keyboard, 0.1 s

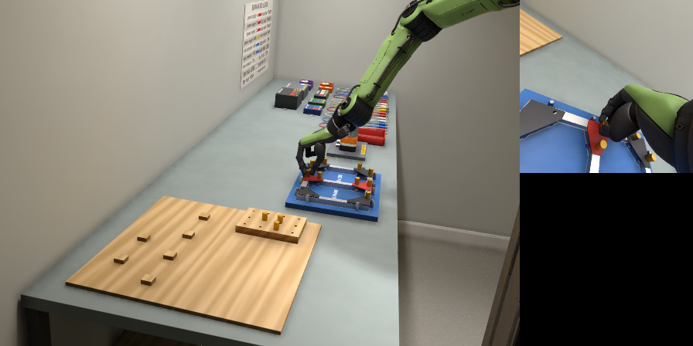R 178 535 1431, -2 100 4, -89 -3 46, 3, tips 15 37 124, 24 56 125, 6 55 125, -10 43 56. Base. Camera 592, 3 36 93, 100 -7 0

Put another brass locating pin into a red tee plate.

> x3 thumb 0 -3 1 index 0 2 0 middle 0 1 0
